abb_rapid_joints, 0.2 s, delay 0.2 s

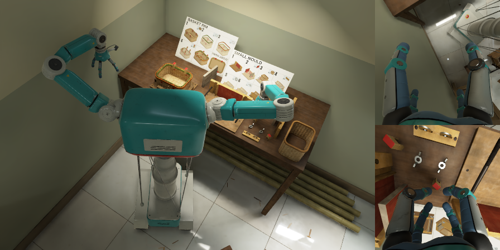R joints 79 126 -102 120 99 -65 -21, 241 -570 117, 0 -1 -100, 89 45 -1, 34, tips 0 -23 123, 23 0 123, 0 24 123, -23 0 123. L joints -28 129 48 110 -53 88 -63, 349 362 314, 0 0 -100, -18 -98 0, 126, tips 0 73 123, 73 0 123, 0 -73 123, -73 0 123. Torso joints 416. Base. Camera -894 -59 1461, 60 -4 -80, 1 -100 6
T_ROB_R: MoveAbsJ [79.5,126.1,-101.8,120.2,99.3,-65.1,-20.6], vmax, fine, tool0;
T_ROB_R: g_MoveTo 33.6;
T_ROB_R: Set_thumb [0.0,-23.4,123.0];
T_ROB_R: Set_index [23.1,0.0,122.8];
T_ROB_R: Set_middle [0.0,23.6,123.3];
T_ROB_R: Set_ring [-23.4,0.0,123.2];
T_ROB_L: MoveAbsJ [-28.2,129.0,48.3,110.2,-52.7,87.6,-63.1], vmax, fine, tool0;
T_ROB_L: g_MoveTo 126.1;
T_ROB_L: Set_thumb [0.0,72.7,123.1];
T_ROB_L: Set_index [72.7,0.0,123.1];
T_ROB_L: Set_middle [0.0,-72.8,123.1];
T_ROB_L: Set_ring [-72.8,0.0,123.1];
Set_torso [415.9];
Set_base [0.0,0.0,0.0];

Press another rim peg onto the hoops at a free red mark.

T_ROB_R: MoveAbsJ [78.1,125.1,-103.8,119.8,98.3,-61.9,-22.7], vmax, fine, tool0;
T_ROB_R: g_MoveTo 33.5;
T_ROB_R: Set_thumb [0.0,-22.5,122.8];
T_ROB_R: Set_index [23.5,0.0,123.0];
T_ROB_R: Set_middle [0.0,23.9,122.6];
T_ROB_R: Set_ring [-24.4,0.0,122.8];
T_ROB_L: Set_index [72.8,0.0,123.1];
